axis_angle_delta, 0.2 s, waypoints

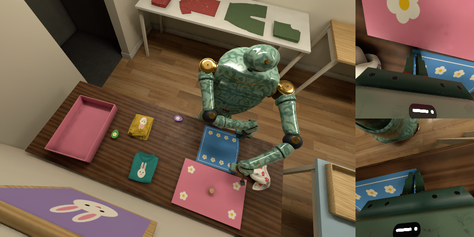R 299 156 13, 0 0 -100, -2 100 0, 6. L 566 164 13, 0 0 -100, 2 -100 0, 7. Base. Camera 827 -216 1124, -41 -10 -90, -33 94 5

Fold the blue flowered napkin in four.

right position: 0.0 -0.3 0.0; rotation: 0.68 -0.23 0.69 0.1; gripper: 0.3
left position: -0.1 -0.2 -0.2; rotation: -0.22 0.86 0.45 0.1; gripper: 0.4
base: 0.0 0.0 0.0
